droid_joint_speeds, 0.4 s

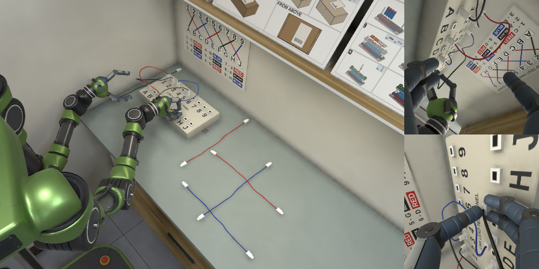R joints -45 36 58 90 45 87, 719 207 90, 80 1 -60, -60 0 -80, 3, tips 0 5 138, 12 24 146, -12 25 146. L joints 40 -1 106 105 -37 121, 595 419 146, 92 -33 -23, 36 43 82, 86, tips 0 52 146, 12 -51 147, -12 -51 146. Torso joints 520. Base. Camera 60 -709 1218, 42 50 -76, 76 -65 0

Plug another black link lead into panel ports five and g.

[0.00, 0.01, -0.02, 0.00, 0.00, 0.00, 0.95, 0.000, 0.000, 0.000, 0.000, 0.000, 0.000, 0.000, 0.000, 0.000, 0.00, 0.00, 0.00, 0.00, 0.00, 0.00, 0.32, 0.000, 0.000, 0.000, 0.000, 0.000, 0.000, 0.000, 0.000, 0.000, 0.000, 0.000, 0.000, 0.000]
